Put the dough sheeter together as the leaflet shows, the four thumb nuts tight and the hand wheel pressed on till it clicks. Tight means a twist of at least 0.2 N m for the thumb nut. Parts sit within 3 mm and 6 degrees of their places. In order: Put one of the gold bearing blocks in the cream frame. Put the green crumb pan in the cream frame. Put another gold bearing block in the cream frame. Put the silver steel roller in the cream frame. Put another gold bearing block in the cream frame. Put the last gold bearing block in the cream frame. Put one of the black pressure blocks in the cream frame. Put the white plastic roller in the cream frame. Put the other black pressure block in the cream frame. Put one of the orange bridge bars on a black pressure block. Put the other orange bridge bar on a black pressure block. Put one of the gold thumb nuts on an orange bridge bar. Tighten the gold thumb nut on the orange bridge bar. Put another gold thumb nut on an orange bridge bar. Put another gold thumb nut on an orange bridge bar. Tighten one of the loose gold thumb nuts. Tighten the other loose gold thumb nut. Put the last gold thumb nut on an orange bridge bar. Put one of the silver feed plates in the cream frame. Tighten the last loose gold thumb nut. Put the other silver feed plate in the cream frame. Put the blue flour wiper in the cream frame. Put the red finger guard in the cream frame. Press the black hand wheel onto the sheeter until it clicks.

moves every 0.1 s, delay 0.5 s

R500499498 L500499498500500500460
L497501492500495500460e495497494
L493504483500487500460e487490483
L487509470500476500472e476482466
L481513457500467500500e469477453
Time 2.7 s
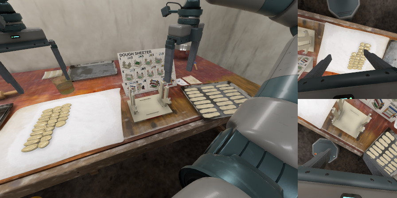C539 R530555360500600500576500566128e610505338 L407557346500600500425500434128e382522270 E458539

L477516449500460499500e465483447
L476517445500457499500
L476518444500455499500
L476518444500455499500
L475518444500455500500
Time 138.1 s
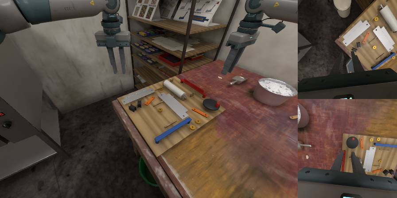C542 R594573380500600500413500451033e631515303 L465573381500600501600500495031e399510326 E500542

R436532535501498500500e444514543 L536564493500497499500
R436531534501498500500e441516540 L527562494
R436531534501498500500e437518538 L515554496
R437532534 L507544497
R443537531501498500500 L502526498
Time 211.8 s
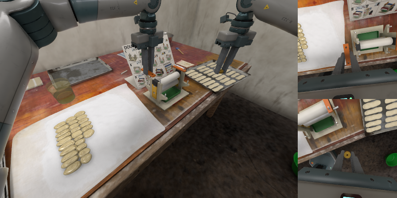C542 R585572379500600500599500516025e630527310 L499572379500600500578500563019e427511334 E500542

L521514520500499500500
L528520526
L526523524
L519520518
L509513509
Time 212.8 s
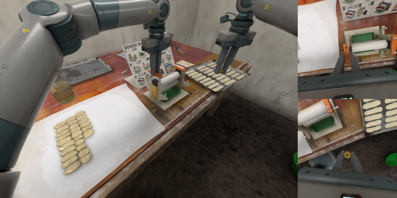C542 R585572379500600500599500516025e630527310 L508580388500600499577501564019e440518337 E500542

L500501499
L500503499500499500500
L500505499
L499505499
L499505498
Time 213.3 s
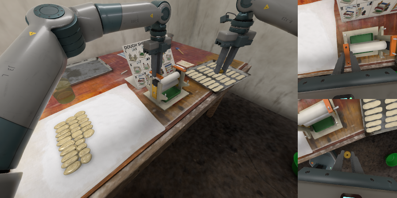C542 R585572379500600500599500516025e630527310 L510582390500600500577500564019e442519337 E500542

L499505498
L499505498
L499506499
L498506499
L498506499
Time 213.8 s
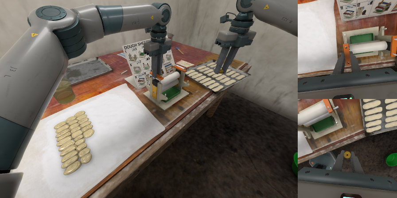C542 R585572379500600500599500516025e630527310 L510583390500600500577500564019e442520337 E500542

L499506499
L499505499
L499505499
L499505498
L499506498
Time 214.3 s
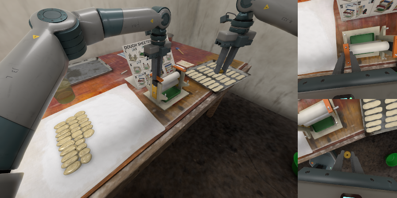C542 R585572379500600500599500516025e630527310 L510586390500600500577500564019e442521338 E500542

L499505498
L499503499
hold
hold
L499499499
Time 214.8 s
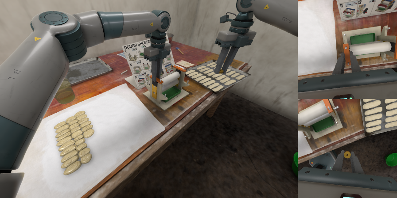C542 R585572379500600500599500516025e630527310 L510589390500600500577500564019e441522338 E500542

hold
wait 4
L499499499500500500515
L499499499500500500510
hold
hold
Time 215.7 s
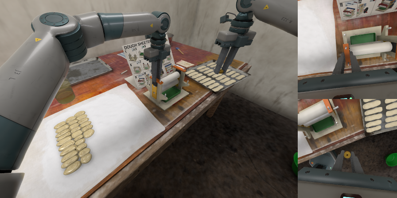C542 R585572379500600500599500516025e630527310 L510590390500600500577500564019e441523338 E500542

R493499499500499500500
R482499499500498500500
R465500501500496500500 L499495499
R446501502500494500500 L498487499
R432502503500492500500 L494474498
R424502503500491500500e456495531 L486461497500499500500
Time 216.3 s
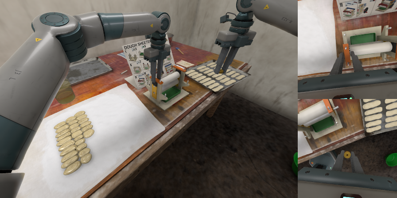C542 R585572379500600500599500516025e630527310 L510590390500600500577500564029e441523338 E500542

R422502502500491500500e451493531 L469459495500496500500
R421503502500491500500 L449469493500491499500
R421503503500491501500 L432483491500488499500
R421503503500491501500 L422492491500486500500
R422504503500491501500 L419495490499486500500
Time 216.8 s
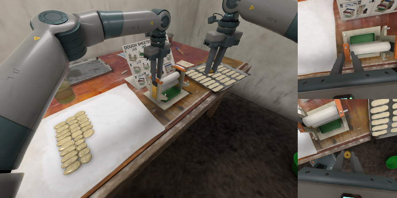C542 R571573380500600500598500522025e623526316 L510586390500600500577500564029e441521338 E500542

R425507503501491501500 L420495489499486500500
R437512502501492501500 L420495489499487500500
R456519501 L420496489500487500500
R476520500 L420495490500487501500
R491514499 L421495490499486501500
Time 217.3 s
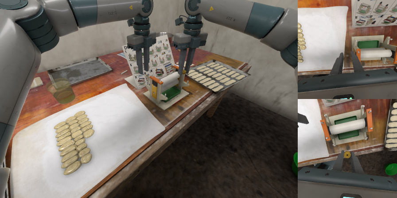C542 R539574382501600500594500534025e602524328 L490576388501600501569499573029e423514334 E500542

R498506499 L422495490499486501500e451503472
L423496489499487501500e454504471
Re497498500 L431496490500488500500e460503473
L445496492500491500500e471505480
L463497495500494500500
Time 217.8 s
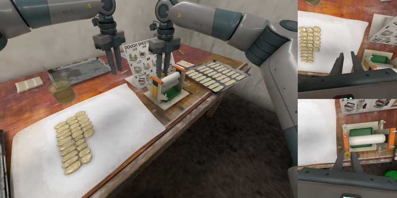C542 R516580383500600500590500543025e586527335 L457574384501600501554499584029e396514325 E500542

L481497497500497501500
hold
hold
hold
hold
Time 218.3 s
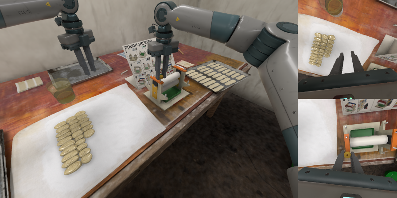C542 R515582383500600500590500543025e585527336 L427573381501600500538500593029e376515313 E500542

hold
hold
R502499498 L502499499
R503499498 L503499499
L503499499
R502499499
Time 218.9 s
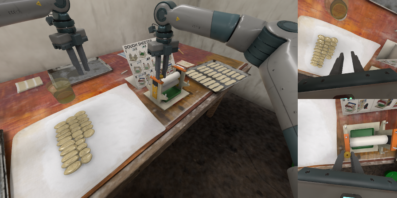C542 R515581383500600500590500543025e585527335 L422572381500600500535500594029e373515311 E500542

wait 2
R501500499
R501502500500500499500
R501504500
R501505500
R501505499
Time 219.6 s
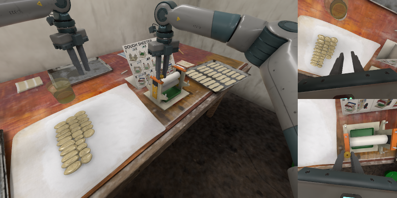C542 R516581383500600500590500543025e586527335 L423572381500600500535500594029e374515311 E500542

R501506499
R501506499
R501506499
R501506499
R501505498
R501504498
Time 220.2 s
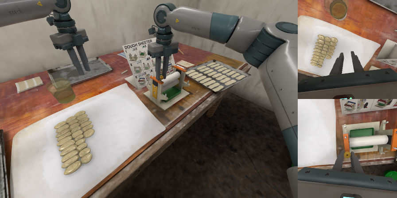C542 R516583384501600500590499543025e585527336 L423572381500600500535500594029e374515311 E500542

R501502499
hold
hold
R501501499
R501501499500504500500
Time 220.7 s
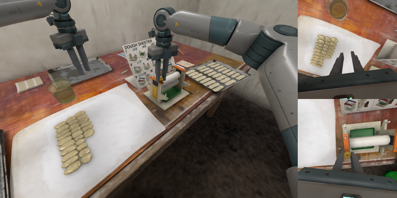C542 R516586384501600500590499543025e585529336 L423572381500600500535500594029e374515311 E500542

R501501499500523500500
R501501499500546500500
R501501499501563500500
R501501499501571500500
R501501499501573500500e498492499
R501501499500574500500
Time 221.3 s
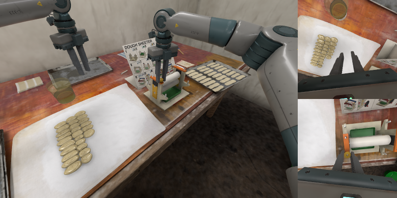C542 R516587384501600500590499543025e586529336 L423572381500600500535500594029e374515312 E500542

R501501499500575500500
R500501499500575500500
R500501499500575500500e496490498
R500501499501574500500
R500501499501574500500
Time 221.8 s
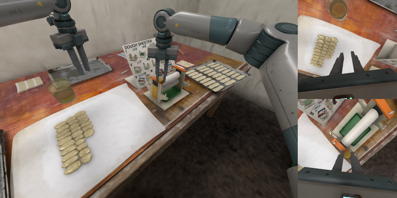C542 R516587384501600500594499466025e586527336 L423572381500600500535500594029e374515312 E500542

R500501500501574500500
R500501500501574500500
R500501500501574499500e493487497
R500501500501574499500
R500501500501574499500
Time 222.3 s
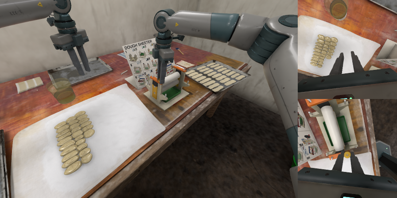C542 R516587384500600500517500401024e585523335 L423573381500600500535500594029e374516312 E500542

R500501500501574499500
R501501500501574499500
R501500500501575499500e492485495
R501500500501575499500
R501500500501574499500
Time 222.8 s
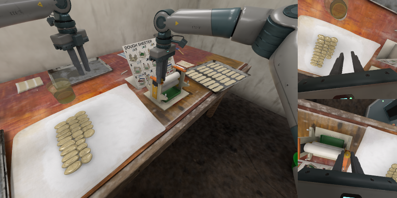C542 R516587384500600499423500436024e584518333 L423572381500600500535500594029e374516312 E500542

R501500500501574499500
R501500500501574499500e487483495
R501500500500574499500
R501500500500574499500
R501500500500570499514
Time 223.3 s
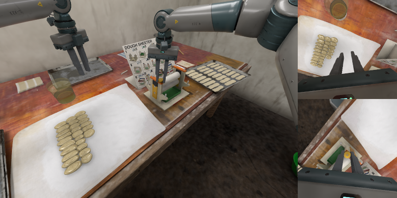C542 R516587384500600499406500535024e583511331 L423572381500600500535500594029e374515312 E500542

R502500500500549499510
R502499499500522499500
R501499498500484500500
R501499498500455500500
R501500499500436501500e508517508
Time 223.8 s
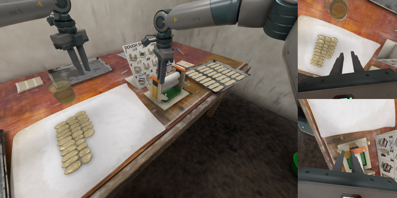C542 R516587384500600500484500599024e579504328 L423572381500600500535500594029e374515312 E500542

R501499499500429501500
R501499499500427500500
R501499499500426500500 L501499499
R501499499500426500500
R501499499500426501500
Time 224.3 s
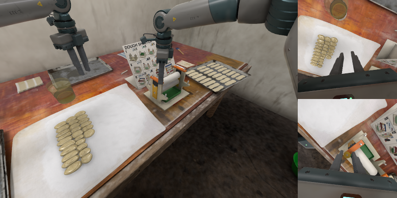C542 R516587384501600500505500600034e578503328 L423572381500600500535500594029e374515312 E500542

R501500499500427501500
R501499499500427500500
R501499499500427500500e501516506
R501499499500426500500
R501500499499426500500
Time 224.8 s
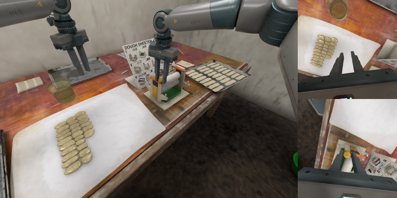C542 R516587384501600500417501556034e581510330 L423572381500600500535500594029e374515312 E500542

R501499499499426500500
R501500499499426500500
R501499499500426501500e502513504
R501500498500426501500
R501499498500427501500
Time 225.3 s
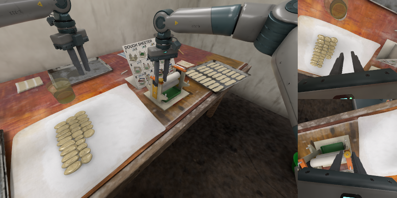C542 R516587384501600500410501457034e584516332 L423572381500600500535500594029e374515312 E500542

R501499498500427500500
R501499499500427500500
R501499499500426500500
R501499499499426500500e496510504
R501499499499426500500
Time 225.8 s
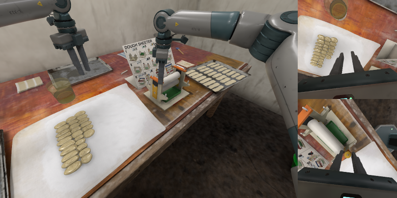C542 R516587384500600500493500400034e585522334 L423572381500600500535500594029e374515312 E500542

R501499499500426500500
R500499499500426500500
R501500499500431500466
R501499499500451500500
R501499499500475500500
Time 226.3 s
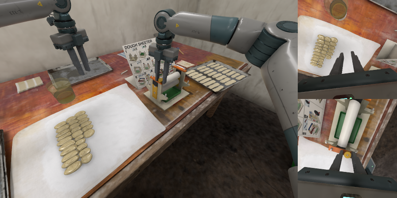C542 R516587384500600500583500444034e586527335 L423572381500600500535500594029e374515312 E500542

hold
hold
hold
R501499499500523500500e497496500
R501499499500547500500
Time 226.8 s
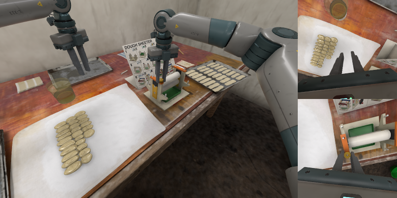C542 R516587384500600500593500537024e586531336 L423572381500600500535500594029e374515312 E500542

R501499499501566500500
R501499499501572500500
R501499499501573500500
R501499499500574499500e498490497
R501499499500574499500
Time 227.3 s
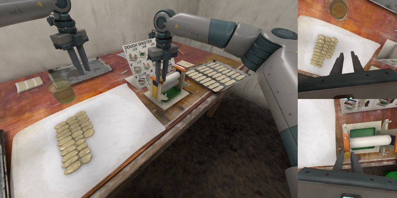C542 R516587384500600500592500540024e586531336 L423572381500600500535500594029e374515312 E500542

R500499499500574499500
R500499499500573499500
R500499499501573499500
R500499499501574499500e495489498
R500499500501574499500
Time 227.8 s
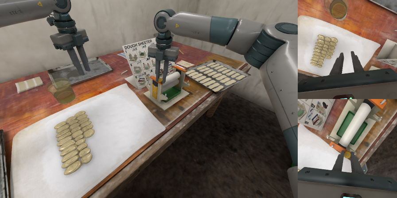C542 R516587384500600500584500446024e586527335 L423572381500600500535500594029e374515312 E500542

R500499500501574500500
R500499500501574500500e494487497
R500499500501574500500
R500499500501574499500
R500499500501574499500
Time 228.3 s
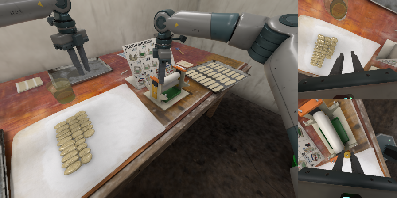C542 R516587384501600500496500400024e585523334 L423572381500600500535500594029e374515312 E500542

R500499500501574499500
R501499501501574499500
R501499501501574499500e490483495
R501499501501574499500
R501499501501574499500
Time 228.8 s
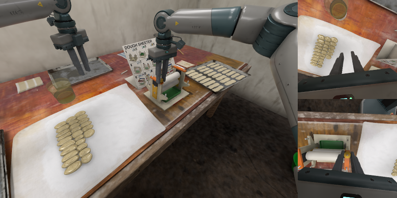C542 R516587384500600499411500454024e584517333 L423572381500600500535500594029e374515312 E500542

R501499500501573498500
R501499500500573498500
R502499500500574499500
R502499500500570499515
R502499500500549499510
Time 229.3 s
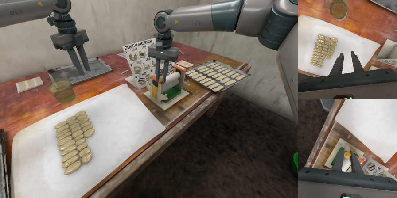C542 R516587384499600499416500554024e582511331 L423572381500600500535500594029e374515312 E500542

R502499500500522499500
R501498499500485500500
R501499498500455500500
R501499498500436500500e507516507
R501500499500428500500
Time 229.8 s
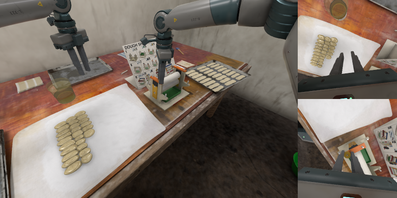C542 R516587384500600500504500600024e579503328 L423572381500600500535500594029e374515312 E500542

R501499499500427500500
R500499499500426501500
R501499499500427501500
R501499499500426501500
R501499499500426500500
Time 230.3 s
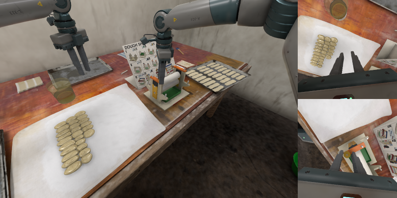C542 R516587384500600500486500599034e579505328 L423572381500600500535500594029e374515312 E500542

R501499498500426500500e501516507
R501499499500427500500
R501499499499427500500
R501500499500427500500
R501500499500426500500
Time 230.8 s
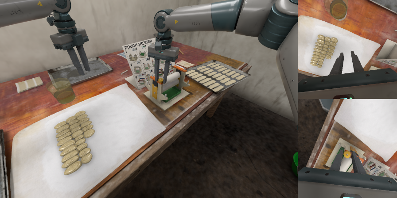C542 R516587384500600500408500538034e583512331 L423572381500600500535500594029e374515312 E500542

R501500499500426500500e500514505
R501499499499426500500
R501499499499426500500
R501499498499426500500
R501499499499427501500
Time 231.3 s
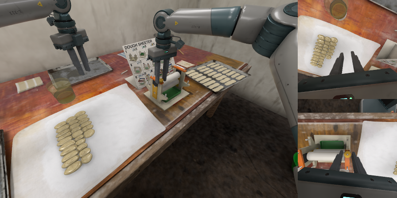C542 R516587384501600500421500439034e584518333 L423572381500600500535500594029e374515312 E500542

R501499498500427500500e500511503
R501499499500427501500
R501499498500426500500
R501499499499426500500
R501499499500426500500
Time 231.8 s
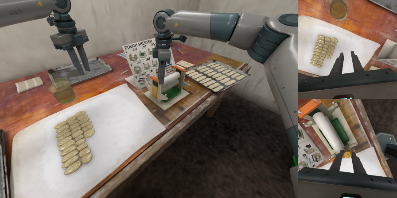C542 R516587384501600500514500401034e585524335 L423572381500600500535500594029e374515312 E500542

R501500499500426500500e496509504
R501500499500430500466
R501499499500451500500
R501499499500475500500
hold
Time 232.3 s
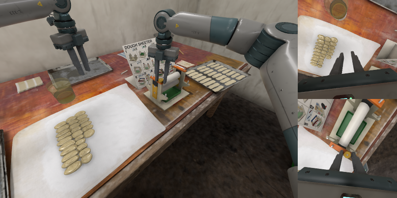C542 R516587384500600500592500462034e586528336 L423572381500600500535500594029e374515312 E500542

hold
hold
R501499499500524500500
R501499499500547500500
R501499499500566500500
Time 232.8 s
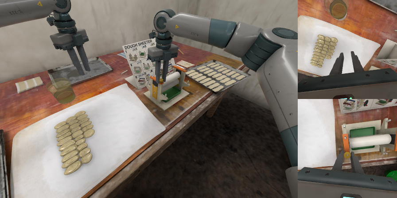C542 R516587384500600500590500543025e586531336 L423572381500600500535500594029e374515312 E500542

R501499499500571500500e498491498
R501499499501573500500
R501499499501573500500
R501499499501574500500
R500499499500574500500
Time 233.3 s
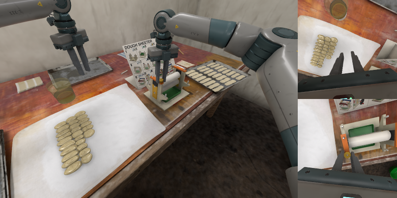C542 R516587384501600500597500525025e586530336 L423572381500600500535500594029e374515312 E500542

R500499499500574500500
R500499499500574500500e495489498
R500499499500574500500
R500499500501574499500
R500499500501574499500
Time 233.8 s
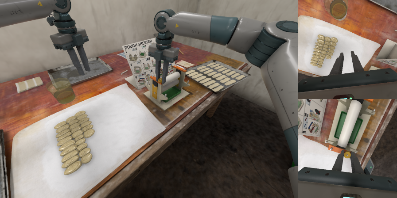C542 R516587384500600500571500430025e586526335 L423572381500600500535500594029e374515312 E500542

R500499500501573499500
R500499500501574500500e495487497
R501498500501574500500
R501498499501574500500
R501498499501574500500
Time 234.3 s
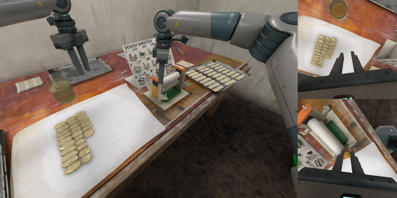C542 R516587384500600500475500403025e585522334 L423572381500600500535500594029e374515312 E500542

R501498499501574499500
R501498499501574499500e491484495
R501498499501573499500
R501498499501573499500
R501498499501574499500
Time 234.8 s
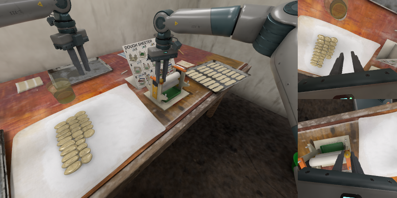C542 R516588384500600499404500474024e584516332 L423572381500600500535500594029e374515312 E500542

R501498499500574499500
R501498499500574499500
R501498500500570499514e485483494
R501498500500549499510
R501499500500522499500
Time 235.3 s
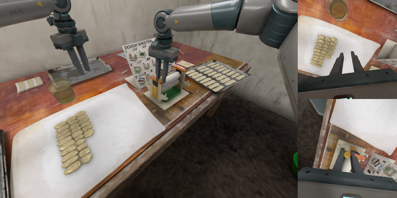C542 R516587384500600500429500570024e582510330 L423572381500600500535500594029e374515312 E500542

R501499499500484500500
R501499498500455500500
R501499498500436500500
R501500498500429500500
R501500499500427500500
